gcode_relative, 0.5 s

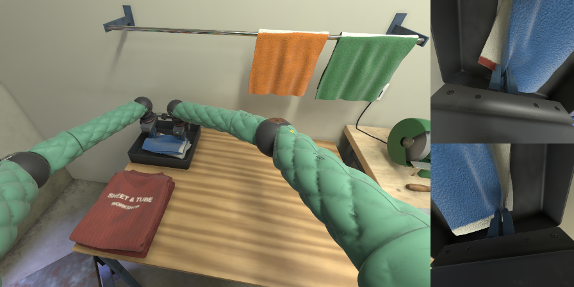R 970 177 842, 17 -3 -98, 97 -14 17, 5. L 994 341 843, 17 -2 -99, -97 14 -17, 8. Base. Head 0 41. Camera 152 6 1532, 75 0 -67, 0 -100 0

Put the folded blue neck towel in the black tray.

T1 G91 G1 X0.7 Y-0.5 Z0.7 A0.0 B-1.7 C0.0 S7.0
T2 G91 G1 X13.3 Y-2.6 Z3.9 A-0.1 B-0.2 C0.5 S4.2
